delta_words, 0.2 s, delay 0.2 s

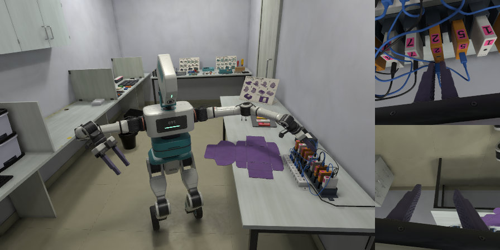R -373 647 955, 55 82 -19, 32 0 95, 70. L 729 722 1177, 67 73 -7, 10 0 100, 11. Base. Camera 860, -2 40 91, 100 6 0

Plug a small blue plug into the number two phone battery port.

R right 0 L left 13 up 3 away 6 tipaway 0 close 5
